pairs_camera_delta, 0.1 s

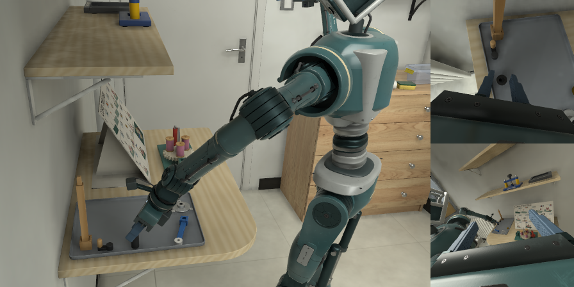R 279 -535 1526, -76 31 -57, -64 -24 73, 110. L -210 228 1082, -58 69 44, 20 -40 89, 34. Base. Camera 729, 4 -90 -43

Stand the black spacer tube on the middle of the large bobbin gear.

R: position x=+0 y=+0 z=+0 | L: position x=+0 y=+0 z=+0 grip=-34 | base forward=+0 left=+0 turn_left=+0.0
